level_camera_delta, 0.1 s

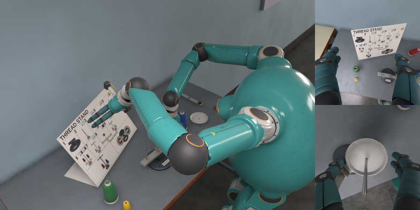R 17 994 1027, -1 100 0, 96 1 28, 114, tips 0 -66 146, 12 65 147, -12 65 146. L -221 654 822, -57 70 42, 59 0 81, 126, tips 0 75 145, 12 -74 147, -12 -74 146. Base. Camera 1088, -3 61 79, 100 5 0

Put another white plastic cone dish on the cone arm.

R500458500500500500501t500499500i500500500m500500500 L500499500i500500500m500500500 B500500500
